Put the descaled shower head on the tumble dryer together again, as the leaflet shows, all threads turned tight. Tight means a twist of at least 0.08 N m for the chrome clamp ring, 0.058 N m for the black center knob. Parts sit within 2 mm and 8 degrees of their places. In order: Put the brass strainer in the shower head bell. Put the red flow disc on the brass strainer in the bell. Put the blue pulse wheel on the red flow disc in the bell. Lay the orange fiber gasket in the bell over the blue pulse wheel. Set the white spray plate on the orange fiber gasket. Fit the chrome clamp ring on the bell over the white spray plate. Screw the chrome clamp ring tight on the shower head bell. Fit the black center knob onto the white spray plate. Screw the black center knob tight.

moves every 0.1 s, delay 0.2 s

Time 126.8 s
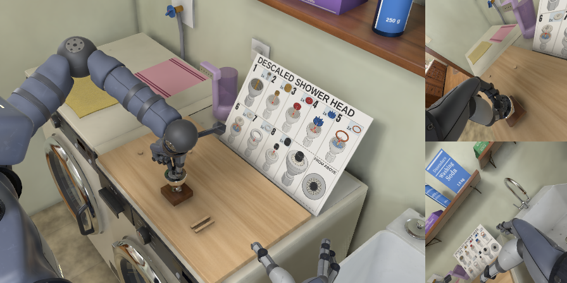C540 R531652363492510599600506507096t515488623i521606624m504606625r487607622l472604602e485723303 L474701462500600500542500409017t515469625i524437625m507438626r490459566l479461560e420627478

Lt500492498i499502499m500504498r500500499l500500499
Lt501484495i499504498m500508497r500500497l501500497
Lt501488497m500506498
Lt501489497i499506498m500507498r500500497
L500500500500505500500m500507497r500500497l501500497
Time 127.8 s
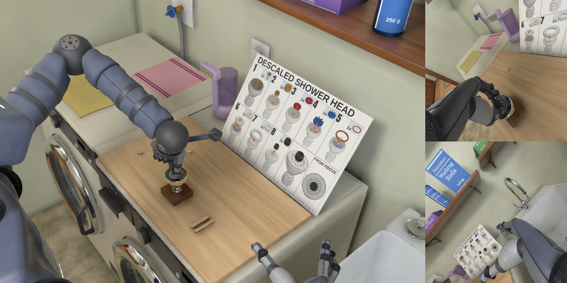C540 R532653363492510599600507507096t515488623i521606624m504606625r487607622l472604602e485723303 L474701462500600500504500400013t516468624i524439625m506440625r490460560l479461554e414626481

L499500500499555500500t500484495i499508498m499508497l500499498
L499499500500555500500t500483495e444509516
L500499501500553499500r499499499
L500500501500548499500i498508497l500499499e457509507
L500500501500544500500e468503503
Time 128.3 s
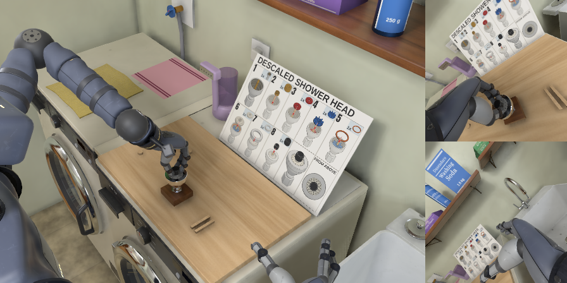C540 R531652363492510599600507507096t515488623i521606624m504606625r487607622l472604602e485723303 L474701462499600500417500444013t516467624i524439625m505440625r490459557l479460552e387629489

L500500500499539500500t499484494m500509496r500499499
L500500501499535500500
L500500502500533500500
L501499501500532499500e498515503
L501499501500533499500e501525505
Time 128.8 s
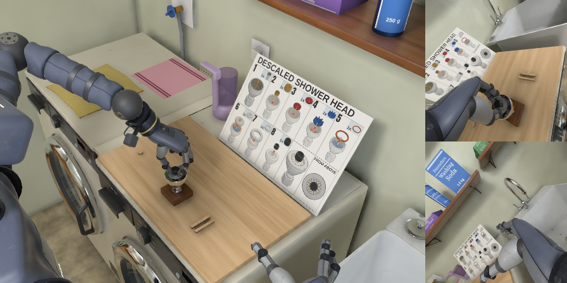C540 R531652363492510599600507507096t515488623i521606624m504606625r487607622l472604602e485723303 L473701462499600500400499506013t516467624i523439625m505440625r490458556l478459551e377631490

L500499501500534500500e504532506
L500500500500537500500e511533505
L500500500500544500500
L500500500500550500500
L501500499500553499500
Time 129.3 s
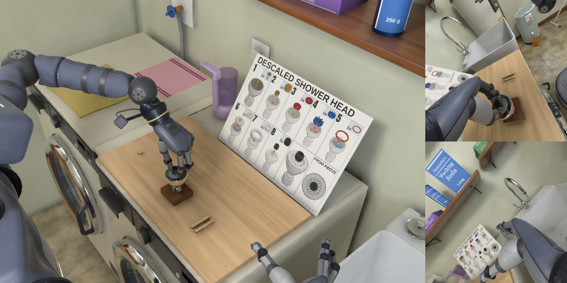C540 R531652363492510599600506507096t515488623i521606624m504606625r487607622l472604602e485723303 L473701462499600500430499572013t516467624i523439625m505440625r490457556l478459551e381646492

L501500499500555499500
L501500499501556500500e552501489
L501500499501557500500e553494485
L501500499501557500500
L500500500502556500500t498484495l500499500e543494482
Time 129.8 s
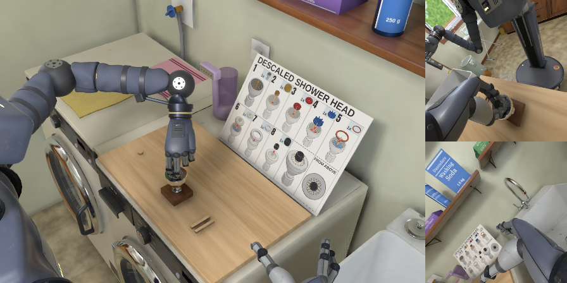C540 R531652363492510599600506507096t515488623i521606624m504606625r487607622l472604602e485723303 L474701462501600499513501599013t516467624i523439625m505440625r490457556l478459551e400649490

L500500500502556500500e537485481
L500499500502549500500e531473481
L500499500502529501500
hold
hold
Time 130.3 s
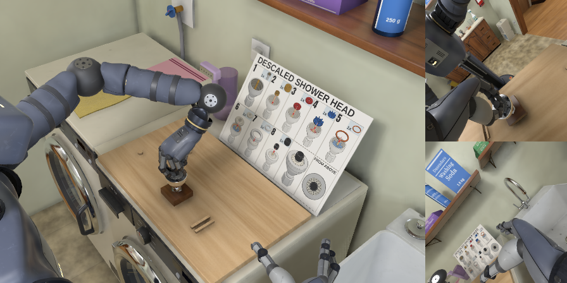C540 R532653363492510599600507507096t515488623i521606624m504606625r487607622l472604602e485723303 L474701461500600499589500545013t515467624i523440625m505440625r490457556l478458551e422642480

hold
hold
hold
L500500500500502500500t500491497i500504499m500505498
L500500500500503500500t500499500i500501500m500501500
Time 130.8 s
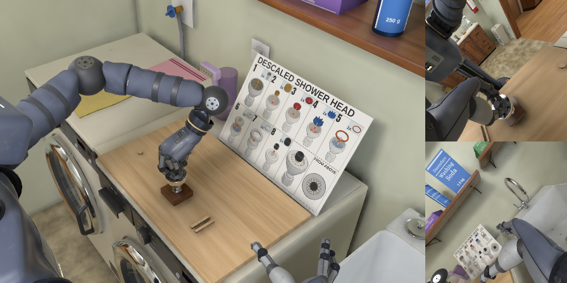C540 R531652363492510599600506507096t515488623i521606624m504606625r487607622l472604602e485723303 L474701462500600500590500544013t514467624i523440625m505440625r490457556l478458551e423641480

L500500500500500500500t500501500i500499500m500499500
L500500500500494500500t500502500i499497500m500497500
L500500501500484500500t500503500i500496500m500496500
L500500501500473499500t500504500i500496500m500496500e487500508
L500500501500460499500i500497500
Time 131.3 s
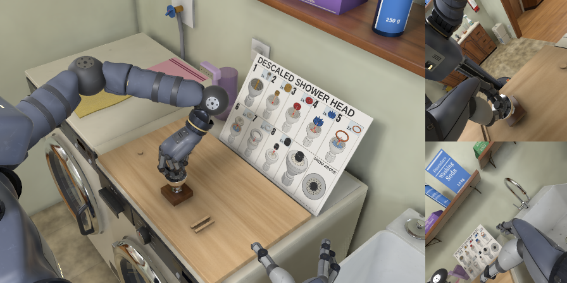C540 R531652363492510599600507507096t515488623i521606624m504606625r487607622l472604602e485723303 L474701462500600500588500548018t515470624i523437625m505437625r490457556l478458551e423642480

L499499500500450500500m500498500r500500501e468500516
L499500500500446500500r500503503l500501501
L499499501500445500500r500502506l501502505e454499517
L499500501499445500500m501499500l501503505
L499499500499445499500i500499500r500500503l501502506e450494511
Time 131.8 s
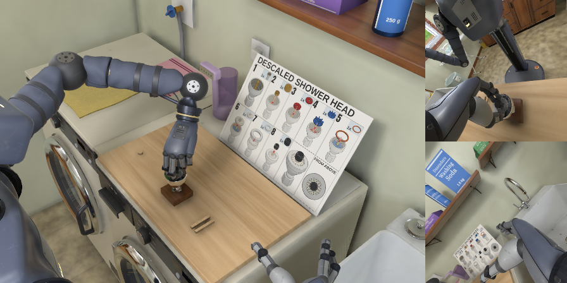C540 R531652363492510599600507507096t515488623i521606624m504606625r487607622l472604602e485723303 L474701462500600501514499599025t514473624i523434625m506433625r490460559l478459552e404642488

L499500500500445499500r500500502l500500503
L499499499500447499500r500500502l500500503e456488503
L499499499500453499500r500500502
L500499499500459499500r500500502e477480497
L500500499500462500500r500500502
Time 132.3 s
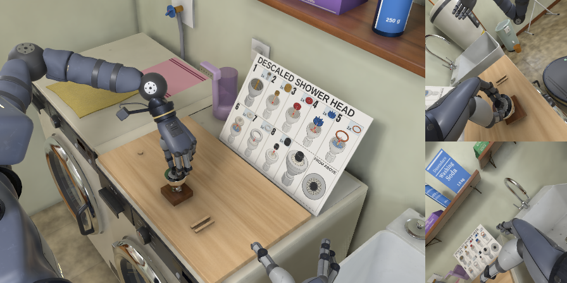C540 R531652363492510599600506507096t515488623i521606624m504606625r487607622l472604602e485723303 L474701462499600501426499567026t514474624i523433625m506433625r490460564l478461559e381637491

L500500499500465500500r500500502
L499500499499468500500l500500501
L499500499499470500500e498497499
L500500499500468500500e501512503
L500500500500464500500e506520505
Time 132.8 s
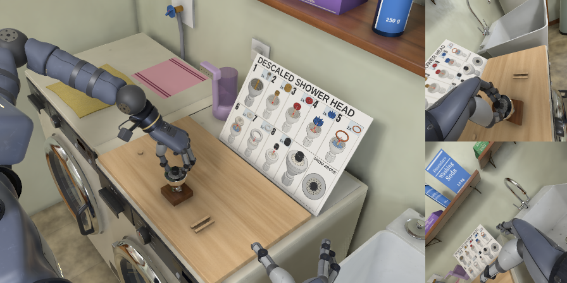C540 R531652363492510599600507507096t515488623i521606624m504606625r487607622l472604602e485723303 L473701462499600500401499510026t514474624i523433625m506433625r490460566l478461560e377628489

L501499501500460500500
L501499501500455500500
L501500499500450500500
L501500499501446500500
L501500500501445500500e556490486
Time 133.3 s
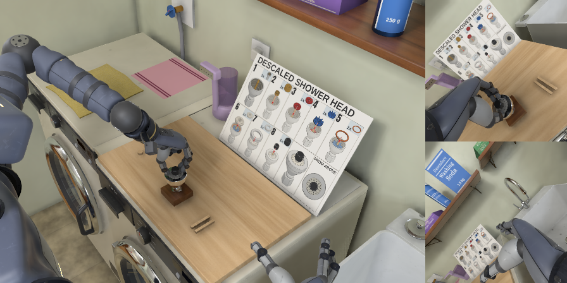C540 R531652363492510599600506507096t515488623i521606624m504606625r487607622l472604602e484723303 L473701462500600499422499437026t514474624i523433625m506433625r490460566l478461560e388632490

L501500500500445501500
L501500500500444501500
L500501499500444501500e546500480
L500501499500446501500e539485475
L500500499500461501500e526481479
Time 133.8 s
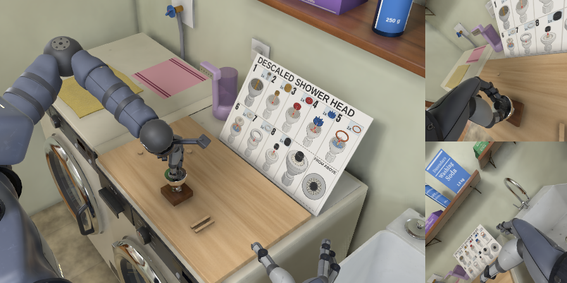C540 R531652363492510599600507507096t515488623i521606624m504606625r487607622l472604602e485723303 L474701462501600500503500400026t514474624i523433625m506433625r490460566l478461560e410631484

L500498499500483501500
hold
hold
L500501501500500500500
hold
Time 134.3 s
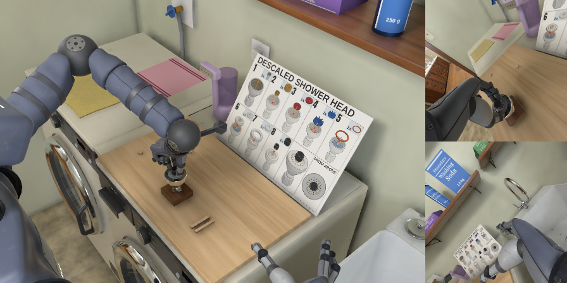C540 R531652363492510599600506507096t515488623i521606624m504606625r487607622l472604602e485723303 L474701462500600500546500411026t514474624i523433625m506433625r490460566l478461560e421626477

Lt501495500i500504500m500505500
hold
Lt500495500m500505500
Lt500496500i500504500m500506500
Lt500501500m500501500
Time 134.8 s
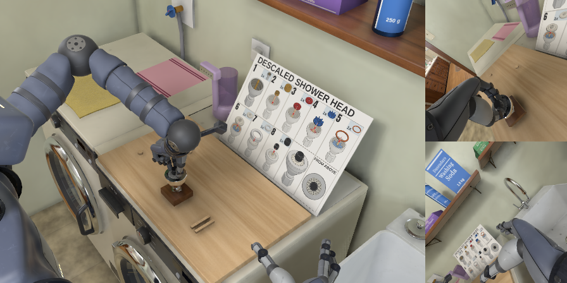C540 R531652363492510599600507507096t515488623i521606624m504606625r487607622l472604602e485723303 L474701462500600500546500411018t515470624i523436625m506436626r490460566l478461560e422626477

Li500504500
Li500504500
Lt500494499i500501500m500504499
Lt501487497i499503499m499507498r500500498l501500498
Lr500500497
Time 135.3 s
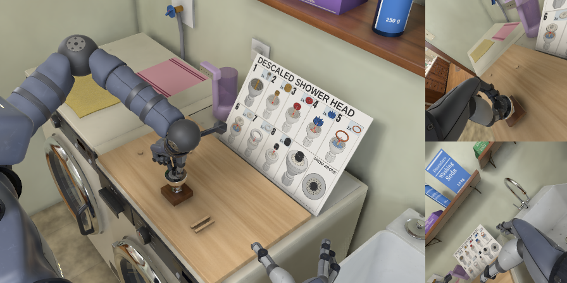C540 R531652363492510599600507507096t515488623i521606624m504606625r487607622l472604602e485723303 L474701462500600500546500411017t515471625i524440626m507438626r490460566l478461560e421626477

L500500499500502500500l501499497
L500500499500509500500t501489497i499505498m500506497r500500497l501500497
L500500500500520500500t501488496i499506498m500507497r500500497
L499500501500535500500l500500498e479493509
L499500501499546499500r500500497l500500498
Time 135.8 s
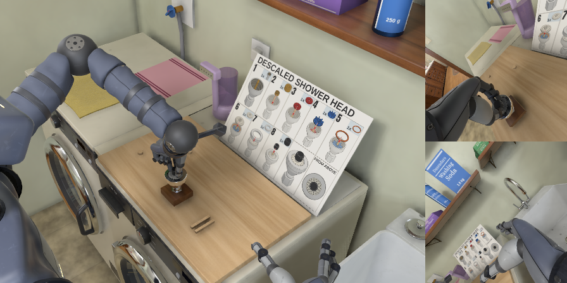C540 R532653363492510599600507507096t515488623i521606624m504606625r487607622l472604602e485723303 L474701462499600500532500405014t515468624i523439625m506439625r490460562l479461556e420625478

L499499500499551499500t500487496l500500498e460497517
L499499500500552500500t500485496i499507498m500508497r500499497l500499498
L500500500501552500500t500483494i499508497m500509496l500499498e452504517
L500499500500551500500t501482494r500499498l500499498
L500499500500551500500e449512513
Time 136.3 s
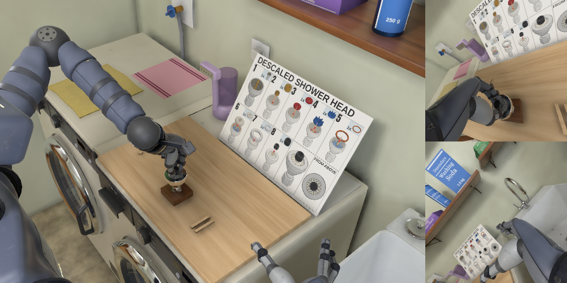C540 R531652363492510599600506507096t515488623i521606624m504606625r487607622l472604602e485723303 L474701462499600500444500417013t515468624i523440625m506439625r490459558l479460553e398624486

L500499501500550499500r499499499l500499499
L500499501499544499500r499499499l500499499e466507504
L500499501499538500500
L500499501500535500500
L501499501500534499500r500499499e491512503
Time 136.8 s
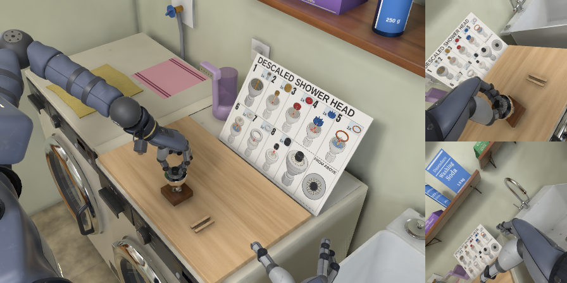C540 R531652363492510599600506507096t515488623i521606624m504606625r487607622l472604602e485723303 L473701462499600500401499488013t515467624i523440625m506439625r490458556l478458551e379629489

L501499501500533499500e495521505
L500499501500533499500
L500499501500535500500
L501500500500538500500
L501500499500541500500
